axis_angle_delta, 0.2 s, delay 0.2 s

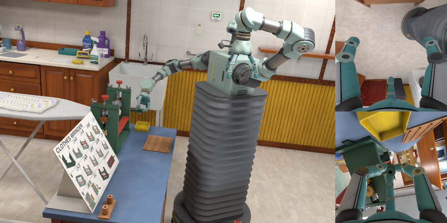R 490 -247 121, 43 81 -41, -46 59 67, 17, tips 0 -17 145, 13 9 145, -16 6 145. L 270 407 529, 0 0 -100, 0 -100 0, 142, tips 0 82 147, 71 -41 147, -71 -41 147. Base. Camera 1121 1576 840, -39 -85 -35, -92 38 9

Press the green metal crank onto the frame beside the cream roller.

right position: 3.6 -3.3 0.7; rotation: 0.62 0.71 -0.33 40.5; gripper: 0.3; thumb: 0.0 1.5 -0.8; index: -1.0 -1.1 -0.6; middle: 1.9 -0.8 -1.1
left position: 0.0 0.0 0.0; rotation: -0.83 0.55 0.01 0.1
base: 0.0 0.0 0.0
